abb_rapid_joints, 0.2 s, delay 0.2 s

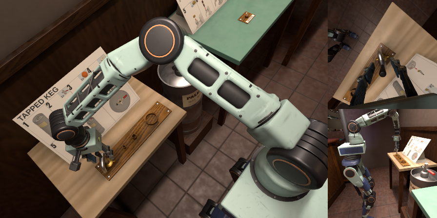R joints 2 66 52 84 -57 59 104, 524 287 108, 0 0 -100, 62 78 0, 56. Torso joints 413. Base. Camera 103 259 894, 41 -30 -86, -74 -66 -12
MoveAbsJ [1.6,66.0,52.1,84.4,-57.4,58.6,103.6], vmax, fine, tool0;
g_MoveTo 56.2;
Set_torso [412.7];
Set_base [0.0,0.0,0.0];

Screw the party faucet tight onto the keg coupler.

MoveAbsJ [1.5,66.1,52.0,84.4,-57.5,58.4,103.7], vmax, fine, tool0;
g_MoveTo 16.2;
Set_base [-0.1,0.1,0.0];
